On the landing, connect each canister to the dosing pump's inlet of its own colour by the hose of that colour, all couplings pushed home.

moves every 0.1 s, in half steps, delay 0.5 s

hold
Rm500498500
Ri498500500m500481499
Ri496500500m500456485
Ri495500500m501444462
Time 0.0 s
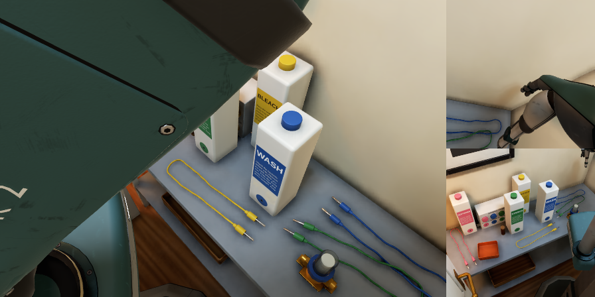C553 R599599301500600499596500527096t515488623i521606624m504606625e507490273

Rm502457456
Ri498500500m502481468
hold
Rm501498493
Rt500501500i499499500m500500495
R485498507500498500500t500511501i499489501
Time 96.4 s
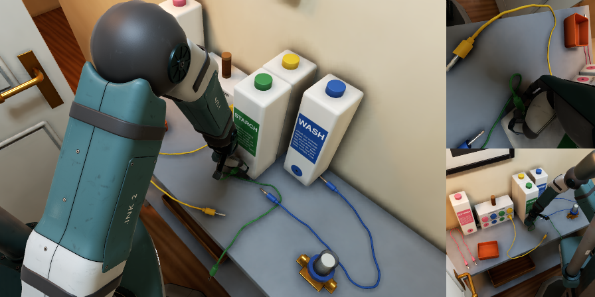C553 R508680363564577495439554557010t518529607i518563608m507546563e476545314

R475502476504506502500t500503500i501497500m500500501
R483502485t500505498i501494497m500500499
Rt500500501i500499501m500500501
Rt500504498i500494498m500500499
Rt500501501i500497501m500500501
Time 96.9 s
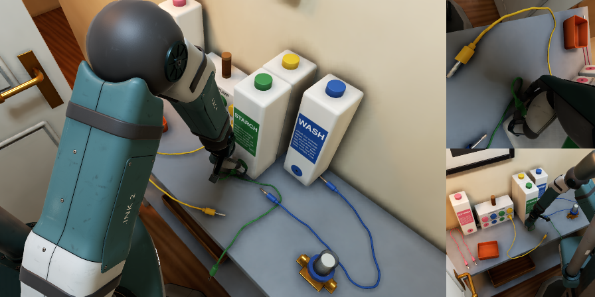C553 R505680361564577496440553559012t518528607i517566608m506543573e475544313

Rt500503501i501496501
Rt500502501i500497501
Rt500503500i500496500
Rt500503500i500495500
Rt500503500i501495500
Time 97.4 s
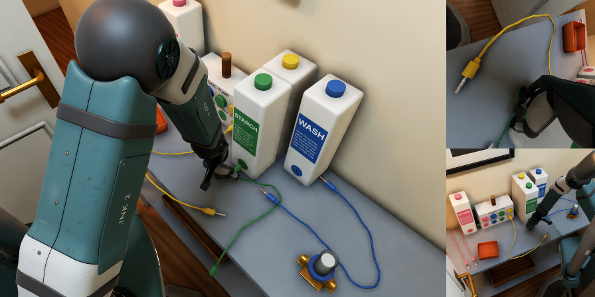C553 R502680358563578495441552562004t518533606i518561607m506543574e473543312

Rt500503500i501495500
Rt500503500i501495499
Rt500505499i500499499
Rt500505497i500495497m500500499
Rt501509495i502491495m500500497
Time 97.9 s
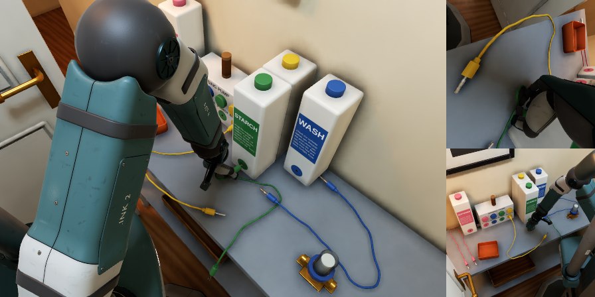C553 R502680358563578495441552562000t518536606i519555608m506543574e473543312

Rt500505497i501494497
Rt500504497m500500497
R504500502t500505497m500500497
R507498507i500494497m500500497
R509498511m500500497
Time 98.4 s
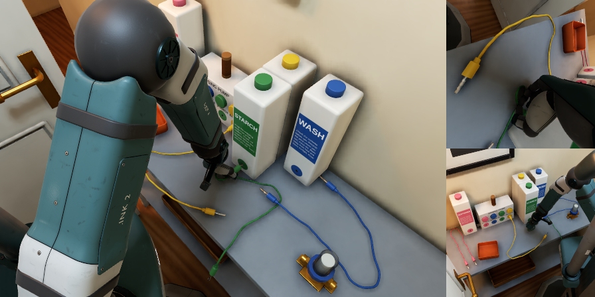C553 R501680358563578495441552562000t518538607i519554609m506543574e473543312

R510500512t500506497i501494497
R513500513i501495497m500501499
R514498515t500505498i501496498
R514498517m500500501
R513498516m500500502
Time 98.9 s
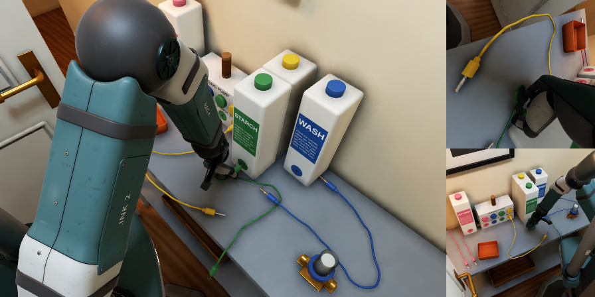C553 R502680358563578495441552562000t518537606i519552608m506543569e474543312

R513498516
Rm500500502
hold
hold
R511498514
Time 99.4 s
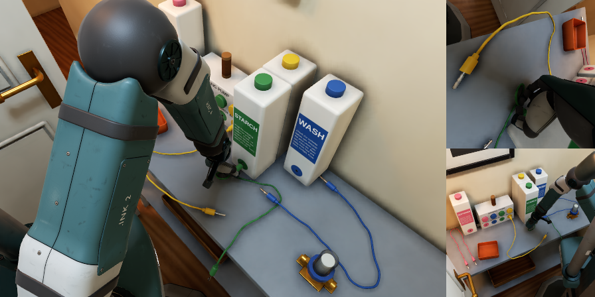C553 R503680359563578495441552561000t518537606i520552607m506544567e474544312

R515498516502500499500
R517498520
R516498521
hold
R514496517
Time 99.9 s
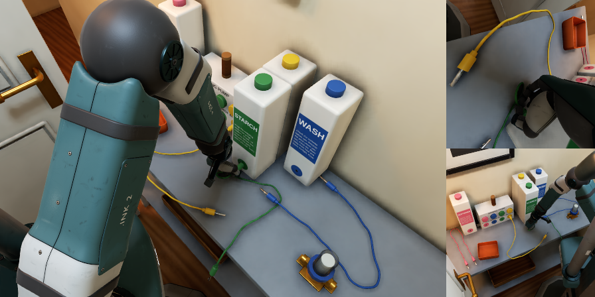C553 R504680360563577495441552561000t518537606i520552607m506544570e474544313

R503496508
R492496498
R492498495t499500499i499500499m500500501
R495498496498500501500t499494501i498510500m500500503
Rt499489500i497515500m500500504
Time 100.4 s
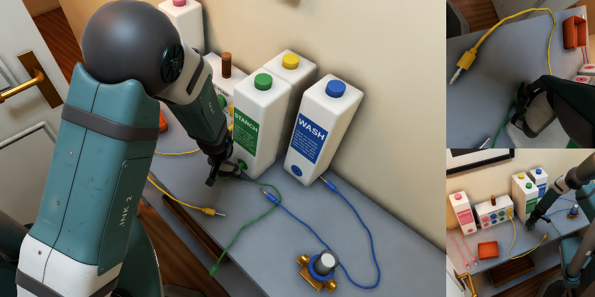C553 R505680360563577495441552561000t518537606i520552607m506544570e475545313

Rt500489501i498515500m500500502
Ri499508500m500500502
Rt500497500m500500501
hold
R500500500
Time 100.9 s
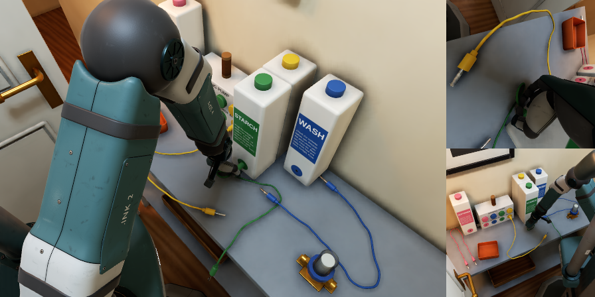C553 R504680360563577496441552562001t517534606i519557608m506544572e474543312

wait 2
R492486495
R486470490t499495500i499505500
R483452478504506502500
R486446466508516505500
R500460460512532507500
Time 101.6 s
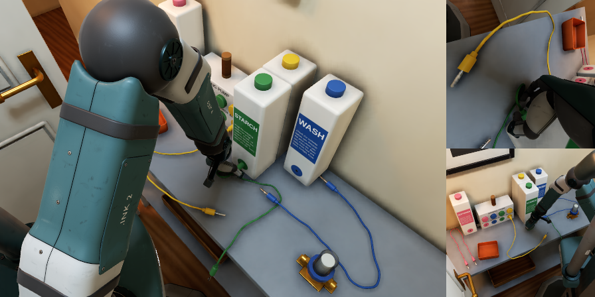C553 R504680360563577495441552561015t517525607i517568608m506544574e474543312

R518480458514546510500
R532496458516554514500
R538502459518558512500
R538506456520558513500
R539506458520558513500
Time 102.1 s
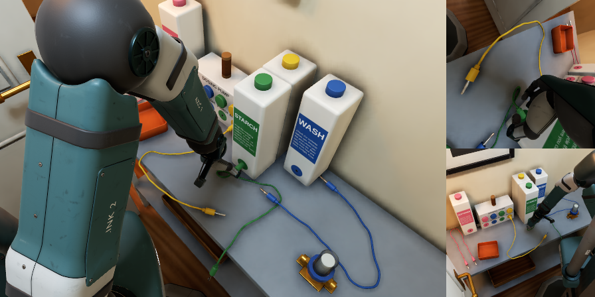C553 R500670354561579494445548568022t516521607i516573608m506544574e470536305

R542508458520558513500
R543510460520556513500
R543510463522556512500
R543510467522554512500
R543506475521550510500
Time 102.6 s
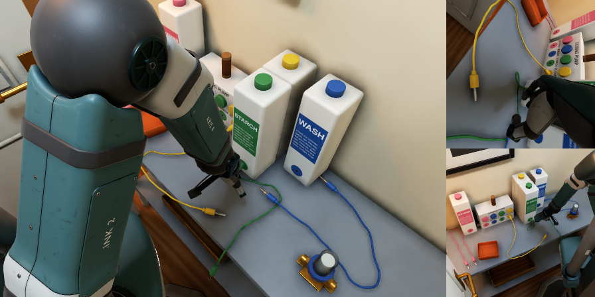C553 R507670343544587480482530594023t516521607i516573608m506544574e474533298

R542502480519546511500
R539500482518542510500
R536502486517536508500
R534506490514530507500
R534510494513526506500
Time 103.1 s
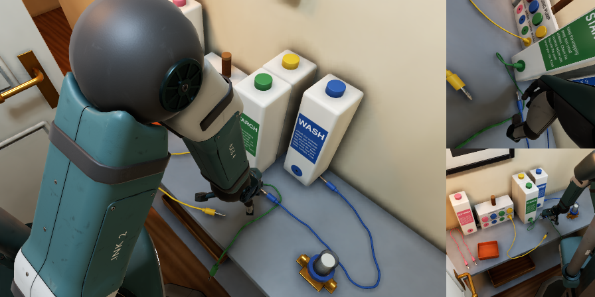C553 R517673334523595481529512595023t516521607i516573608m506544574e481534295

R533518496510522505500
R529522498508516505500
R524520501504510502500
R517516501
R508510502502502499500
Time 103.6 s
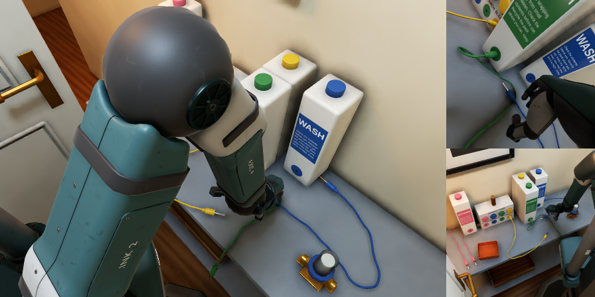C553 R526674331509599490559502581023t516521607i516573608m506544574e487536293

R503504501
hold
hold
hold
R509502503t500501499i500499499
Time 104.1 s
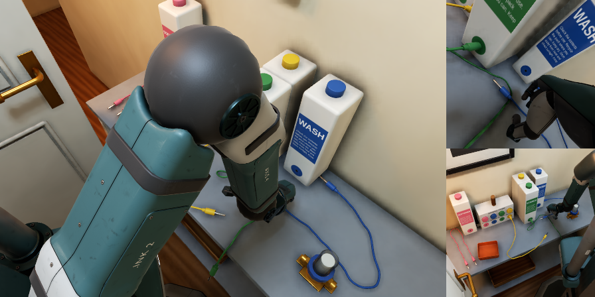C553 R532679332506600494568500574023t516521607i516573608m506544574e493541295

R520506506500502500500t500504499i500496499m500500498
R530514509t500501500i500499500m500500499
R534520512500504500500t500503500i500498500m500500499
R527526509i500498500m500500501
R518528505t500501500
R508526502t501501500
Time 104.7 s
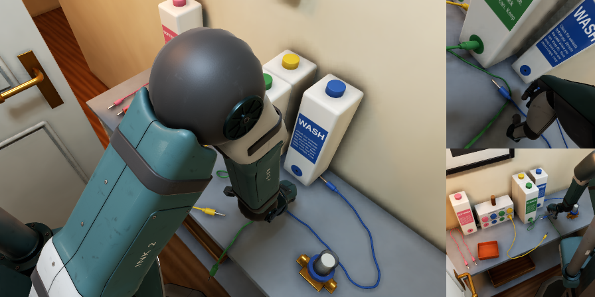C553 R533679332507600494568500573022t516521606i517573607m506544574e494542295

R503524501i500498500
R499518498t500499500i500500501
R499514498t500500501
R500506500
Rt500501500
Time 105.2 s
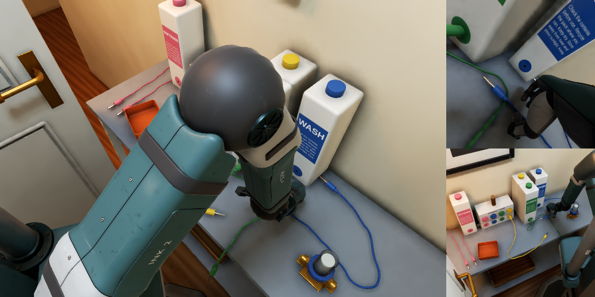C553 R540685334506600494570500572017t516524606i517569607m506544574e499548298

Rt501505500i501495500
hold
Ri500495500
Rt500502500i500495500
Rt500502499i500495500
Ri501495500
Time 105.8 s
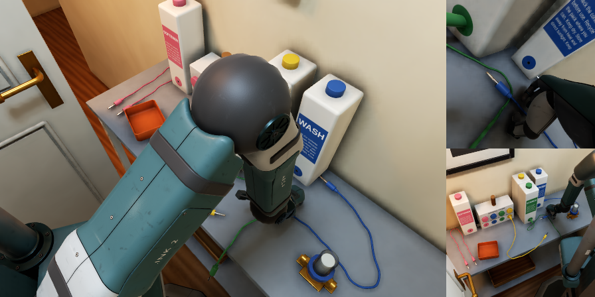C553 R540689334506600494570500572016t517525607i517569608m506544574e502551300

Rt500503500i501495500
Rt500503500i501495500
Rt500504500i500495500
Rt500504500i500495500
Rt500504500i500495500
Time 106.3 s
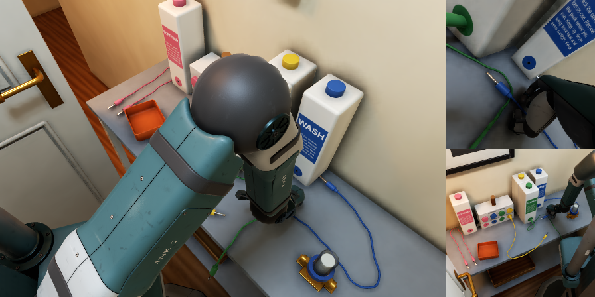C553 R540689334506600494570500572007t518530607i518561608m506544574e502551300

Rt500503500i501495500
Rt500503500i501495499
Rt500504499i501495498
Rt500501499i500498499
Rt500503498i500496498m500500499
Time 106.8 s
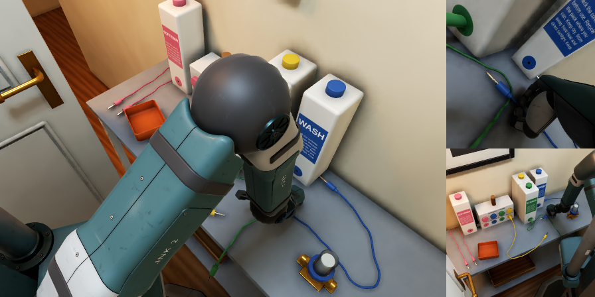C553 R540689334506600494570500572000t518534606i519554608m506544574e502551300

Rt500506496i501494496m500500497
Rt501507496i502493496
Rm500500497
Rm500500497
Rm500500497
Rm500500497
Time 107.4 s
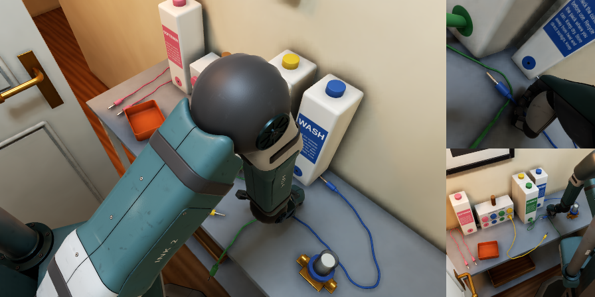C553 R540689334506600494570500572000t518536607i519552608m506544574e501551300

Rm500500497
Rm500500497
R500498500m500500497
R500490500499498498500m500500497
R502478499498496497500
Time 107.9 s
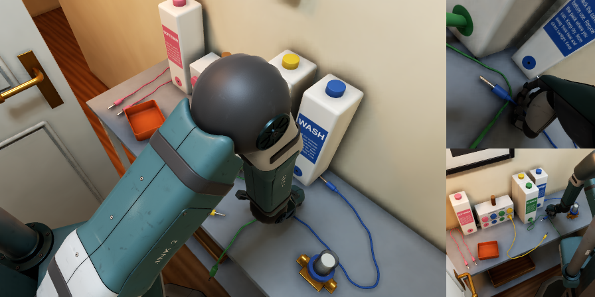C553 R540689334506600494570500572000t519536606i523551608m506544569e502551300

R502466499496494498500m500501498
R506458494494490494500
R521460481491486487500
R537470469487482480500
R549484459484478475500
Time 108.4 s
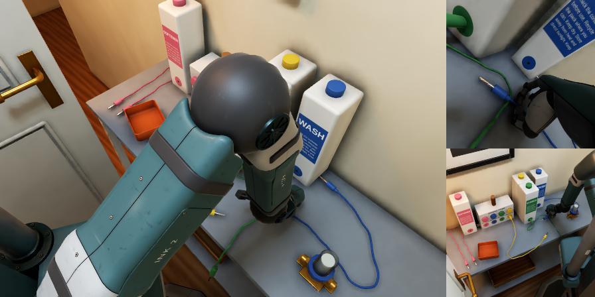C553 R540688334507600494569500572000t519536606i523551608m506544565e501550299

R556498454483478473500
R554510455481480474500
R549520459482482476500
R534532471487486480500
R519540485493490485500
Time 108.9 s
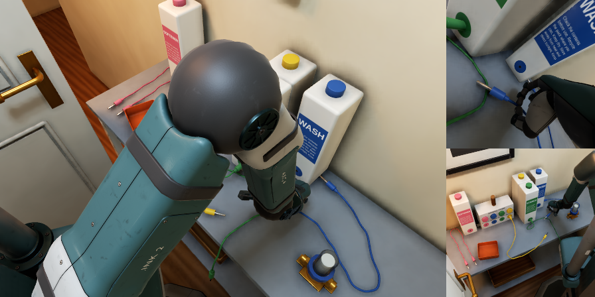C553 R544679330517598489561499579000t519536606i523551608m506545563e498544294

R509536492495494492500
R506526494497496495500i498495496
Rt499500499i497500498m500499503
Rt499491500i497512500m500498507
R500500500t498486501i496521500m500500508
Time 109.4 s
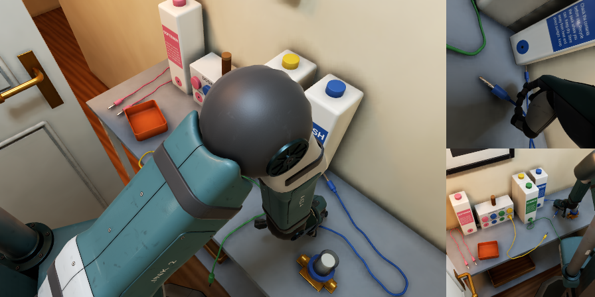C553 R557682320540589479546500589000t519536606i523551608m506545563e505549291

Rt499487500i497521500m500501507
Rt499491501i497512500m500500506
Rt500496500i499504500
hold
hold
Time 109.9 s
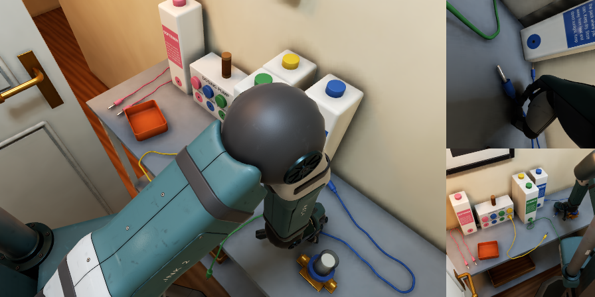C553 R559688319545587478543500590000t518535606i520554607m506544566e509554293

hold
hold
hold
hold
hold
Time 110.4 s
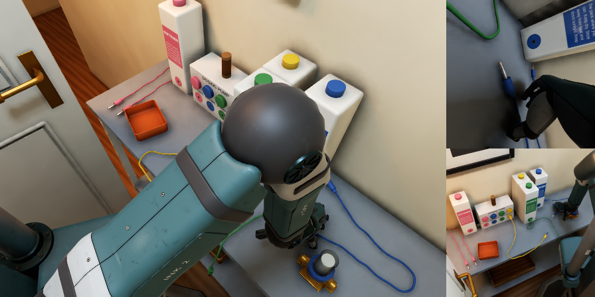C553 R559688319545587478543500590022t517521607i516573608m506543574e509554293

hold
hold
R500484500
R498466504
R491448513500494496500
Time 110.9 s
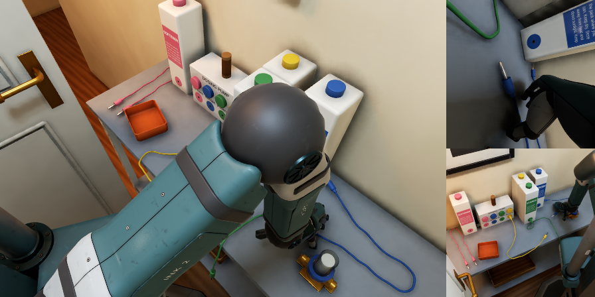C553 R559688319545587478543500590022t517521607i516573608m506543575e509554293

R482442524496486491500
R459462536495474482500
R431486544493464474500
R412496533494460468500
R403494520496462467500
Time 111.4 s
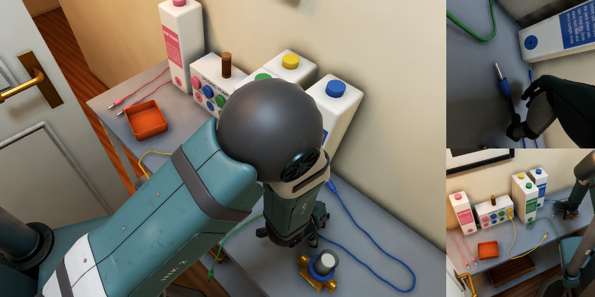C553 R559684319545587479543500590022t517521607i516573608m506543575e507551292

R412490526496466472500
R428488539496468476500
R439494542499472479500
R442502532501476483500
R450512515500482488500
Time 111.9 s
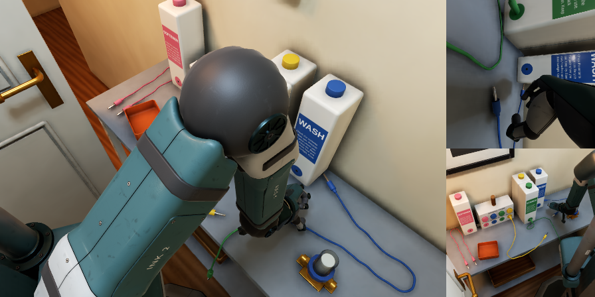C553 R546676328564576489519499598022t517521607i516573608m506543575e499546296

R460520500500488493500
R473520491
R484516489
R491508494
hold
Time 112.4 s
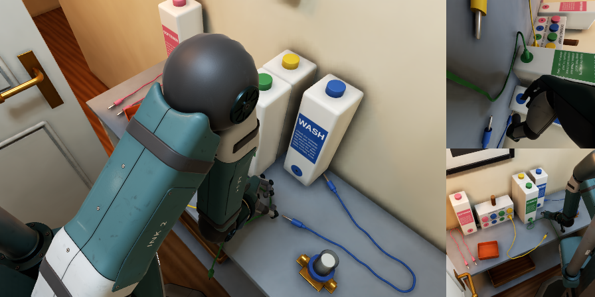C553 R528673337580560507491499600022t517521607i516573608m506543575e494550307

hold
hold
hold
R496506493t500501500i500499500
R490514485t500504499i501496499m500500498
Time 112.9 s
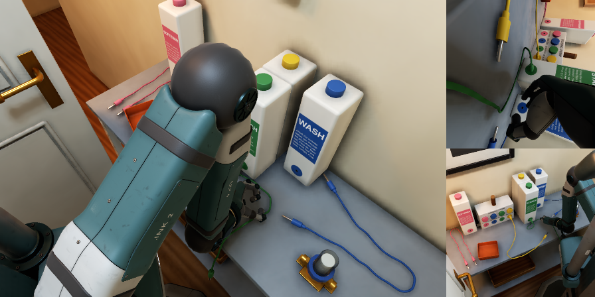C553 R522677336581557512486500599022t517521607i516573608m506543575e494556312

R487522475t500501500i500499500m500501500
R483526470t500504499i500497499m500500498
R484524472500502500500t500499500i500499500m500500501
R485520476t500502499i501496499m500500499
R488516482t500501501i500499501m500500501
R491512487t500501500i500498500
Rt500499501i500501501
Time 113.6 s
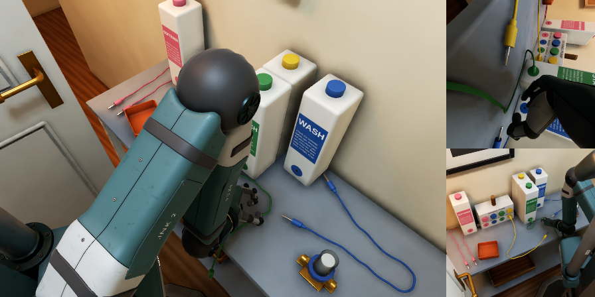C553 R520679334581557512486500599019t517523606i517571607m506543574e496560314

Rt501500500
Rt500500501
Rt500505500i500495500
Rt500505500
Ri500495500
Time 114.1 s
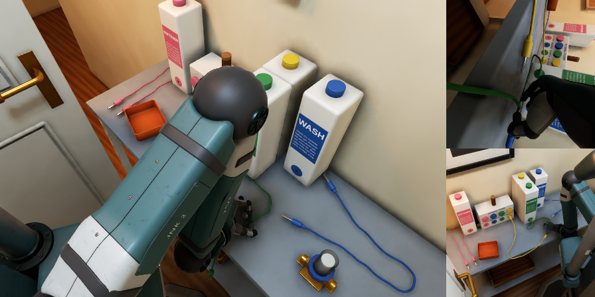C553 R516685327581557511487500599016t517525606i517568607m506543574e499568317

Ri501495500
Rt500502500i500495500
Rt500497500i501495500
Ri501495500
Ri501495500
Ri500495500
